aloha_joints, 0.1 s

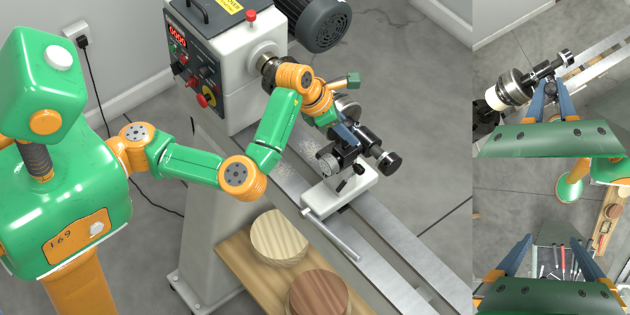R joints -6 143 39 82 144 -114 27, 273 -233 1307, 0 0 -100, 0 100 0, 80. L joints 96 20 62 95 107 95 -48, 253 554 1181, 22 46 -86, 90 -44 -1, 21. Torso joints 899. Camera 927 -169 2422, -50 33 -80, 60 80 -4
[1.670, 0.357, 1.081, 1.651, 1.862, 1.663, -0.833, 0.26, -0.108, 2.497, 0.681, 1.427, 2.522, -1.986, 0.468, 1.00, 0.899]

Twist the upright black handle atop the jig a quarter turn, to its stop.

[1.700, 0.392, 1.092, 1.637, 1.885, 1.706, -1.010, 0.00, -0.111, 2.498, 0.681, 1.424, 2.521, -1.985, 0.466, 1.00, 0.899]
